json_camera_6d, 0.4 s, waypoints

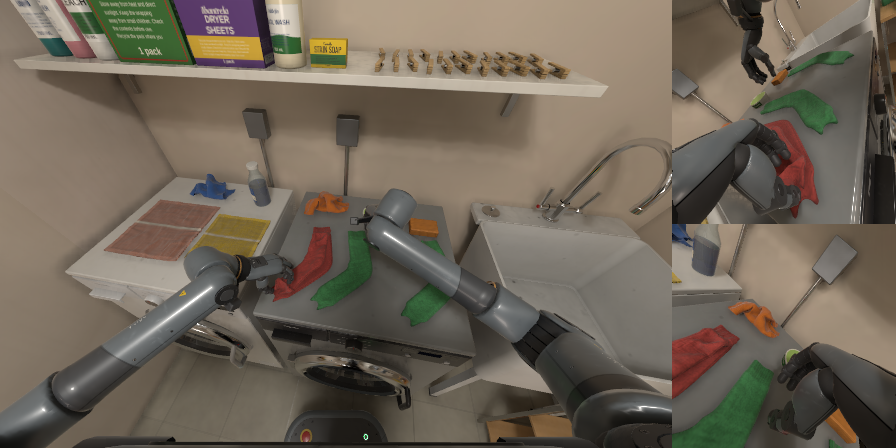R 109 27 699, -1 70 72, -2 -72 70, 37, tips 16 20 123, 26 74 125, 6 74 125, -15 74 121. L -164 172 644, 8 66 75, -77 52 -37, 38, tips 17 -20 124, 26 -74 125, 6 -74 125, -15 -74 121. Base. Head 0 46. Camera 1478, 0 -70 -72
{"right": {"position": [0.109, 0.027, 0.699], "rotation": [-1.000, 0.009, -0.024, -0.023, -0.717, 0.697], "gripper": 0.037, "thumb": [0.016, 0.020, 0.123], "index": [0.026, 0.074, 0.125], "middle": [0.006, 0.074, 0.125], "ring": [-0.015, 0.074, 0.121]}, "left": {"position": [-0.164, 0.172, 0.644], "rotation": [0.633, 0.550, -0.544, -0.771, 0.516, -0.374], "gripper": 0.038, "thumb": [0.017, -0.020, 0.124], "index": [0.026, -0.074, 0.125], "middle": [0.006, -0.074, 0.125], "ring": [-0.015, -0.074, 0.121]}, "base": [0.000, 0.000, 0.000], "head": [0.001, 0.799]}

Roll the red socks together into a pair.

{"right": {"position": [0.109, 0.027, 0.699], "rotation": [-1.000, 0.008, -0.024, -0.023, -0.717, 0.697], "gripper": 0.037, "thumb": [0.016, 0.020, 0.124], "index": [0.026, 0.073, 0.124], "middle": [0.006, 0.073, 0.125], "ring": [-0.015, 0.074, 0.121]}, "left": {"position": [-0.159, 0.187, 0.664], "rotation": [0.633, 0.551, -0.544, -0.771, 0.517, -0.372], "gripper": 0.037, "thumb": [0.017, -0.020, 0.124], "index": [0.026, -0.074, 0.125], "middle": [0.006, -0.074, 0.125], "ring": [-0.015, -0.074, 0.121]}, "base": [0.000, 0.000, 0.000], "head": [0.001, 0.799]}
